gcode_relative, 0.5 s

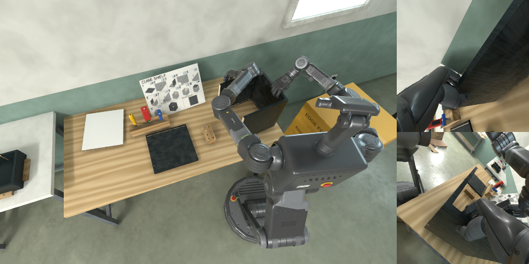R 507 -76 1024, 0 0 -100, -43 90 0, 8, tips 16 35 124, 22 59 125, 3 58 126, -13 57 121, -27 55 109. L 633 210 1022, -11 36 -93, -96 -28 1, 8, tips 16 -35 124, 21 -59 125, 3 -58 125, -13 -57 122, -28 -56 110. Base. Camera -306 489 2033, 51 -3 -86, -9 -100 -2

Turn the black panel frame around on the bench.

T1 G91 G1 X0.0 Y0.3 Z-0.8 A0.0 B0.4 C0.2 S0.0
T1 M100 (thumb) -2.1 -19.9 16.0
T1 M100 (index) 0.6 11.5 7.6
T1 M100 (middle) -0.5 6.0 3.4
T1 M100 (ring) -0.2 4.1 1.2
T1 M100 (little) 0.7 1.3 0.4
T2 G91 G1 X-0.1 Y0.3 Z-1.0 A0.0 B0.0 C0.0 S0.0
T2 M100 (thumb) -3.9 20.3 17.1
T2 M100 (index) 0.9 -11.0 6.2
T2 M100 (middle) -0.5 -5.7 3.1
T2 M100 (ring) 0.1 -3.5 1.0
T2 M100 (little) -1.0 -1.9 0.6
